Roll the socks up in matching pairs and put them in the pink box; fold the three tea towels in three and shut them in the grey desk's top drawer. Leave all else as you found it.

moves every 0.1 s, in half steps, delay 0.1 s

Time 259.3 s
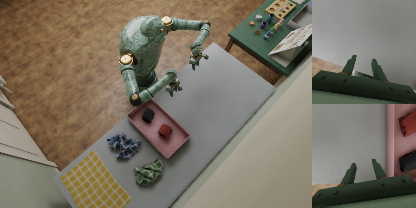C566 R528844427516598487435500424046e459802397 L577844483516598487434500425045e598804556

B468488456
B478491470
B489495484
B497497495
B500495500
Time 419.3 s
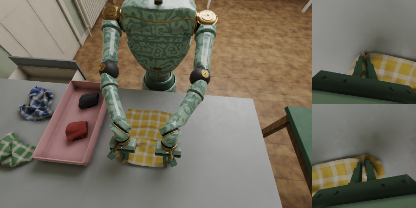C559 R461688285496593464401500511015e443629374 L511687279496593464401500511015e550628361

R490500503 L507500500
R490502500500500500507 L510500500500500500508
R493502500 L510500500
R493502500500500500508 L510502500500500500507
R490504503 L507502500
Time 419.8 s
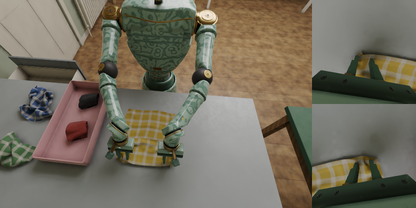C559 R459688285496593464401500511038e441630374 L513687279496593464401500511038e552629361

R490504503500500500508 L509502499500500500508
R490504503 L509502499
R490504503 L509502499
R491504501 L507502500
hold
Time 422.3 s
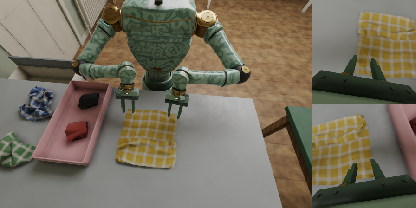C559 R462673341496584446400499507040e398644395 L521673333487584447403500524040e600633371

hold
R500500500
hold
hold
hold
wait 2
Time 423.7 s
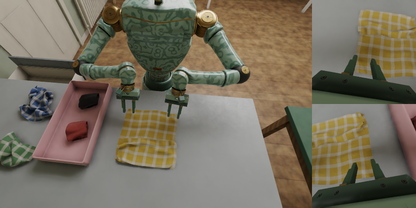C559 R463676342496584446400500507040e398644395 L521676335487584447403500524040e600634371

R506546535 L503546535
R505536524 L503536525
R501524512 L501524512
R501516504 L501518504
R500514503 L501514504
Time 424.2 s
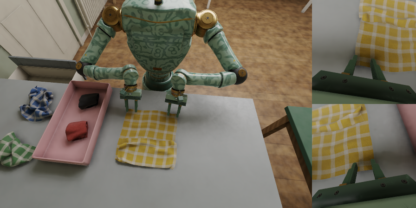C559 R464686348496584446400500507040e398651400 L522686341487584447403500524040e601641375

R501510504 L501510504
hold
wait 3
R499500498 L500500500
R500502497 L499502498
R500504497
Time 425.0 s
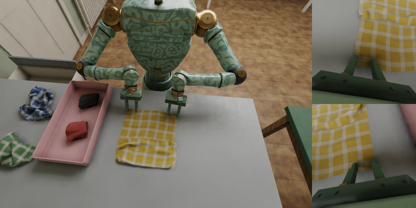C559 R464687349496584446400500507040e398652401 L522687341487584447403500524040e601642376

R502506499500500500495 L499502498502500499496
R502506499 L497502500
R503506498500500500495 L496504501500500500495
R504506499 L494504502
R504506499500500500495 L494504502500500500494
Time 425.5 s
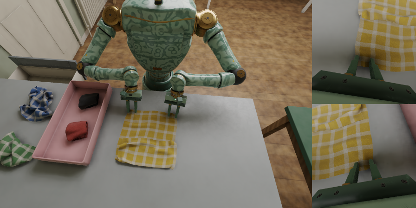C559 R465687348496584445400501507030e398652401 L521687341487584447403500524031e600642375

R507506500 L493504500
R504506499501500502495 L496504501502500499495
R507506500 L494504502
R506506498503500500495 L494504502500500500495
R507508500502500499500 L494504502
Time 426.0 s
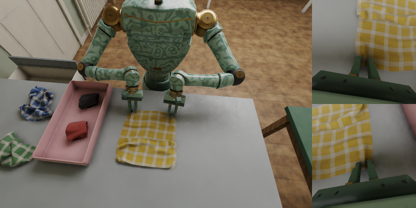C559 R466687348496583445400500507020e399652400 L520687341487584447403500524020e599643375

R506506501500500500495 L494504502500500500495
R506506501 L493506500
R506508501503500500497 L494504502502500499497
R507508500 L494504502
R507506500502500499495 L496506501502500499495
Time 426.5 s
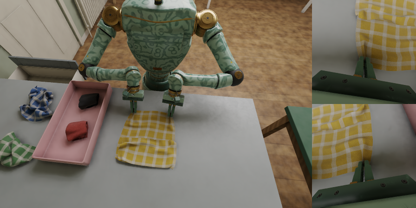C559 R467687348496583445400500507006e401653399 L518687342487584447403500524005e597643374

R507506500 L496506501
R506506501 L494504502
R506506501
hold
hold
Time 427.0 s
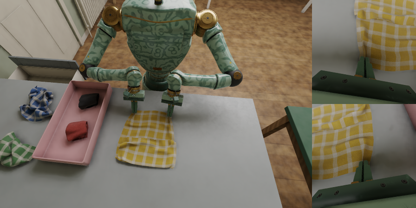C559 R468687348496583445400500507002e402653399 L517687342487584447403501524002e596643374

hold
R499494498509504499500 L499492496506486501500
R497480492516506501500 L501480492512476499500
R495466486521494505500 L500466486518490494500
R497460485525480507500 L500460486521514488500
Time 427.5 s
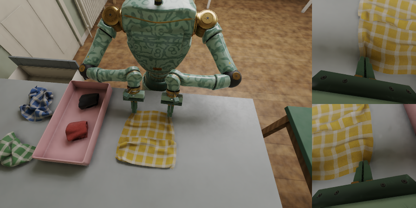C559 R468685346495587451400499509002e403652397 L517685341493587451401500515002e594642372

R498458484526472509500 L500458486524528485500
R498458484526472509500 L498458484524530485500
R497460482526470509500 L500458483524530485500
R496460484524470510500 L498460484522530486500
R497466482522470506500 L497466482520530490500
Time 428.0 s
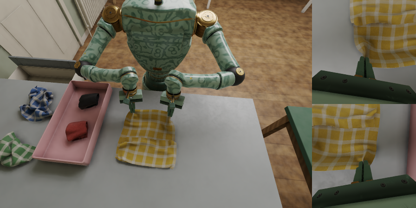C559 R467674342498596473402492480002e405638387 L517673336496596473409508542002e590630365

R499474481520472503500 L497474482519528492500
R499480481520472500500 L498478480518528494500
R498480480518472502500 L498480480516528496500
R498480480518470502500 L499480481516530496500
R498480480518470502500 L499480481518530494500
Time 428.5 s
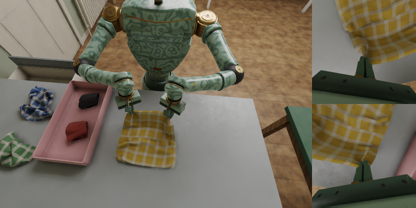C559 R467668337501599489410496457002e408633383 L516668331496599489422504562002e586626363

R496480481518472502500 L500478480518528494500
R495478479518472502500 L499478478518528494500
R495478479518472502500 L500480480518530494500
R494480482516474501500 L502480482516528496500
R495488489511482502500 L502488489509518496500
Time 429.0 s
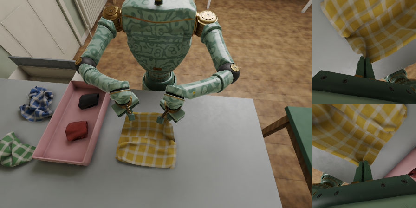C559 R467662331502600508426507434002e416625378 L515662326499600508442493581002e576620359

R495496496
Re504506499
R496500501
hold
hold
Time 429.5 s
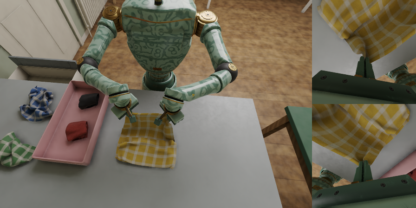C559 R467662331502599510428508431002e418625377 L515662325500600509445492583002e575619359

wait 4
B501500500
B504500500
L504500499 B507500500
B509500500
B511500500
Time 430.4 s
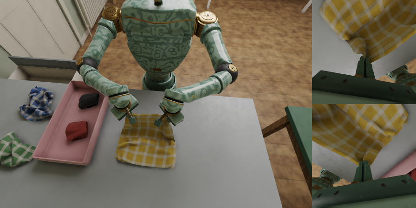C559 R466662328502599510428508431002e417625374 L515662323500600509445492583002e574619357

B513500500
B515500500
B517500500
B519500500
B520500500
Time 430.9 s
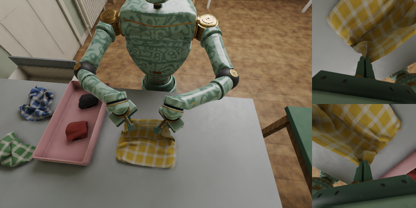C559 R466662320502599510428508431002e416625366 L514662315500600509445492583002e573619349

B520500500
B521500500
B521500500
B521500500
B520500500
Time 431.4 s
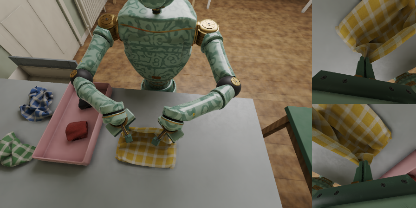C559 R464662311502599510428508431002e415625358 L513662305500600509445492583002e572619340

B520500500
B519500500
B517500501
B515500501
B514500500
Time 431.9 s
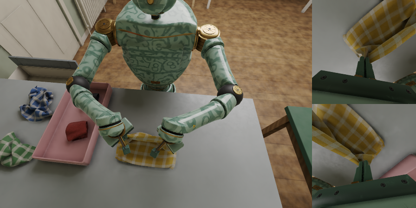C559 R464662300502599510428508431002e414625346 L512662295500600509445492583002e571619329

B512500500
B509500500
B506500500
B504500500
hold
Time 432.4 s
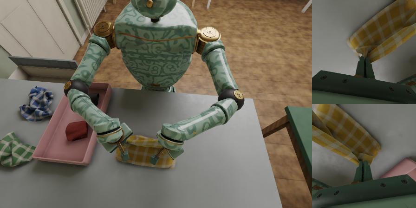C559 R463662296502599510428508431002e414625342 L511662290500600509445492583002e571619324

hold
hold
hold
hold
R500498500500500500500 L500498500500500500500
R500502497502496499500 L500502497503504500500
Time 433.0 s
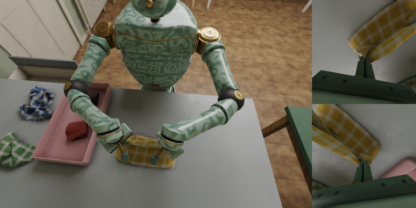C559 R463662296502599510428508431002e414625342 L511662290500600509445492583002e571619324

R498512487507488500500 L501514487507512500500
R495524476512482499500e535500490 L501524477512520499500
R496528471513478498500e542496487 L502528472514524500500
R496528471510480497500 L503530473512522499500
R495534476504484499500 L502536479507516500500
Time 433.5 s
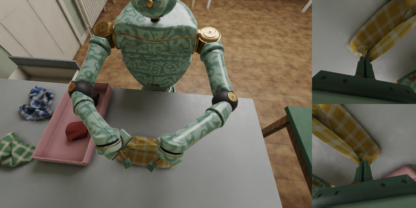C559 R463665292503598518437516424002e420625340 L510665286501598518456484588002e564621324

R495542479500488500500 L503542480502510499500
R496544481498490501500 L503546483497508500500
R495544479498490501500 L503544483497508500500
R496544481498490501500 L504544482498510501500
R494540485498492501500 L503538483498508501500
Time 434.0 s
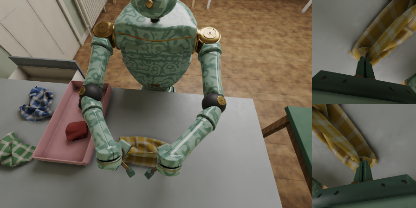C559 R463676285503598522448520417002e432630339 L510676281502598521466480592002e555627325

R494522492 L503524490
R495506496497498502500
R496500501
L506500501
hold
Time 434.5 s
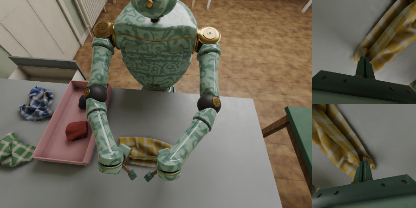C559 R463680284503598521451519415002e433630339 L510680279501598521469480593002e553628325

R493504497 L505504497
R490510493 L504510492
R489518488 L503516488499500496500
R488520487 L504520485
R486518488499502506500 L505516487
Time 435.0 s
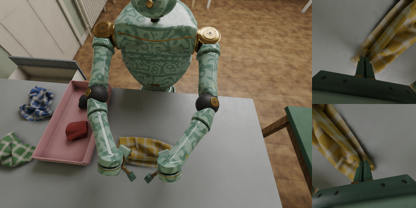C559 R463682282503598521451520415002e436630339 L510682278501598521469480593002e550628326

hold
hold
L508502497
hold
hold
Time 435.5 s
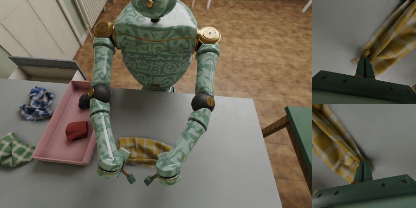C559 R462684281503598521450520416002e439629339 L509684276501598521469480593002e546628326

R489500498496502505540 L510500497495498493540
R488498497495508506540 L512496496493494493540
R492486499495514506525 L507486500492486496536
R497474502495518506504 L506472501492482496508
R498466504492520506500 L505466504492480496500
